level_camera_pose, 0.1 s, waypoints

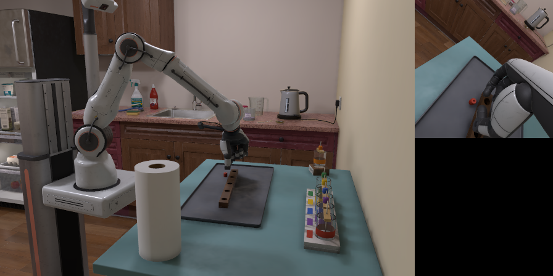R 90 444 1382, 2 100 -1, 20 1 98, 11, tips 24 43 154, 25 90 157, 9 62 105, -14 57 94, -30 55 85. Base. Camera 486, 0 22 98, 100 0 0
R522611595502600499520501598011t500500500i500500500m500500500r500500500l500500500 B500500500

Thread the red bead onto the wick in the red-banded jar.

R521612597501600500519500598011t500499500l501500498 B501499500
